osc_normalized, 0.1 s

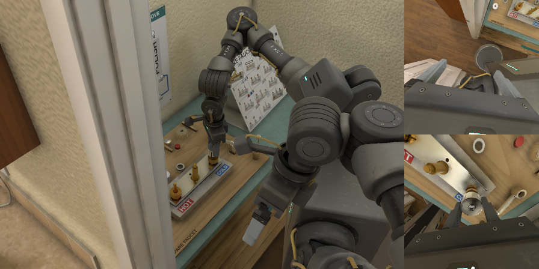R 390 -301 130, 0 -1 -100, 49 -87 1, 45. L 196 244 553, 21 2 -98, -36 -93 -10, 110. Base. Camera 217 658 1129, 16 -70 -69, -98 -21 0

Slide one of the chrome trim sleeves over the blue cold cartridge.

[0.003, 0.001, -0.007, 0.000, 0.000, 0.000, 0.34, 0.000, 0.000, 0.000, 0.000, 0.000, 0.000, -1.00, 0.000, 0.000, 0.000]
